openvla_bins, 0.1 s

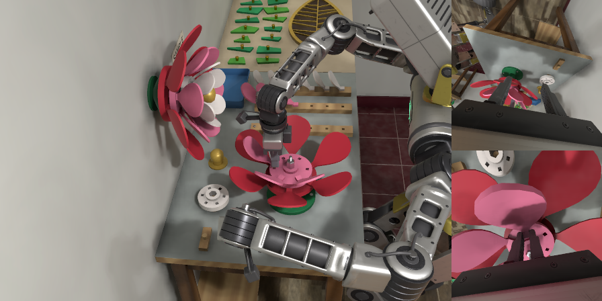R 134 26 1318, 11 72 69, 14 -69 71, 13. L 59 180 1069, 17 20 97, -98 -4 18, 60. Base. Camera 1086, -10 -72 -69

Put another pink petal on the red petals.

128 129 129 128 128 128 22 128 128 128 128 128 128 139 128 128 128
